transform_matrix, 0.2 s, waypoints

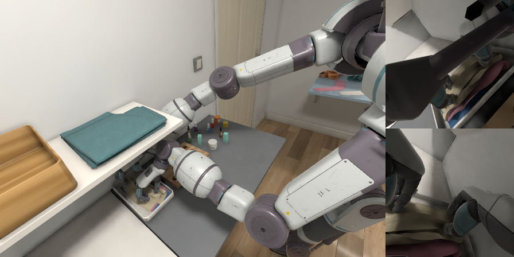R 899 126 38, 15 16 -98, 69 69 22, 30, tips 21 33 153, 30 83 155, 6 83 155. L 754 171 40, 2 3 -100, -64 -77 -3, 26, tips 22 -35 153, 30 -81 155, 6 -83 154. Base. Camera 355 606 755, 28 -78 -57, -96 -27 -9
right matrix: -0.709 0.689 0.153 0.899 0.705 0.690 0.161 0.126 0.006 0.222 -0.975 0.038; gripper: 0.030; thumb: 0.021 0.033 0.153; index: 0.030 0.083 0.155; middle: 0.006 0.083 0.155
left matrix: 0.768 -0.641 0.017 0.754 -0.641 -0.767 0.027 0.171 -0.004 -0.032 -0.999 0.040; gripper: 0.026; thumb: 0.022 -0.035 0.153; index: 0.030 -0.081 0.155; middle: 0.006 -0.083 0.154
base: 0.000 0.000 0.000

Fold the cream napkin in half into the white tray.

right matrix: -0.709 0.689 0.153 0.899 0.706 0.690 0.161 0.126 0.005 0.222 -0.975 0.038; gripper: 0.031; thumb: 0.021 0.032 0.153
left matrix: 0.767 -0.641 0.018 0.754 -0.641 -0.767 0.027 0.171 -0.003 -0.032 -0.999 0.040; gripper: 0.024; thumb: 0.022 -0.032 0.154; index: 0.030 -0.083 0.155; middle: 0.006 -0.084 0.154
